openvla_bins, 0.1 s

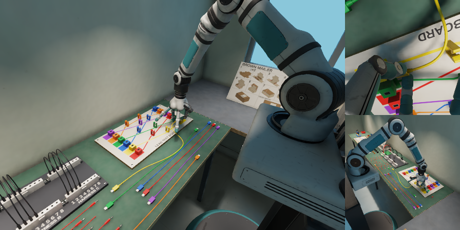R 27 32 993, -8 85 52, -92 -26 28, 80, tips 0 -4 141, 112 -36 129, 70 96 129, -5 21 150, -112 -36 129. Base. Camera 1367, 7 -84 -54

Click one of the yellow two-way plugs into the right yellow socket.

129 130 130 128 128 128 105 128 128 128 128 128 128 128 128 128 128 128 128 128 128 128 128 128 128
